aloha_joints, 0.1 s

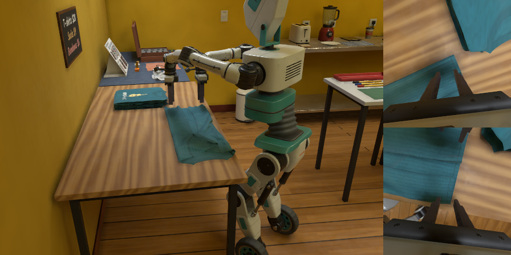R joints 89 8 -90 72 -91 89 12, 509 -4 63, 0 0 -100, 79 -61 0, 42. L joints 104 11 -125 50 -58 76 65, 611 150 73, 0 0 -100, 56 -83 0, 43. Torso joints 331. Base. Camera -694 1481 734, 60 -69 -41, -76 -65 -2
[1.807, 0.194, -2.177, 0.873, -1.017, 1.324, 1.126, 0.33, 1.547, 0.143, -1.578, 1.263, -1.593, 1.553, 0.208, 0.33, 0.331, 0.000, 0.000, 0.000]

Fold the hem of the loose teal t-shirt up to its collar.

[1.747, 0.127, -2.176, 0.710, -1.002, 1.347, 1.158, 0.33, 1.540, 0.145, -1.582, 1.269, -1.599, 1.546, 0.285, 0.33, 0.331, 0.000, 0.000, 0.000]
